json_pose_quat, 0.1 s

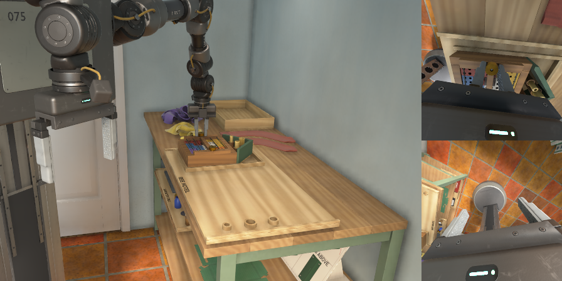R 366 -122 347, 0 0 -100, 0 -100 0, 110. L -2 751 100, 0 0 -100, 74 67 0, 26. Base. Camera 858 -491 593, -52 79 -33, 83 56 3
{"right": {"position": [0.366, -0.122, 0.347], "rotation": [0.000, 1.000, 0.000, 0.000], "gripper": 0.110}, "left": {"position": [-0.002, 0.751, 0.100], "rotation": [0.001, -0.406, -0.914, 0.001], "gripper": 0.026}, "base": [0.000, 0.000, 0.000]}

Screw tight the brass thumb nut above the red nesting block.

{"right": {"position": [0.367, -0.122, 0.347]}, "left": {"rotation": [0.001, -0.411, -0.912, 0.001], "gripper": 0.036}}
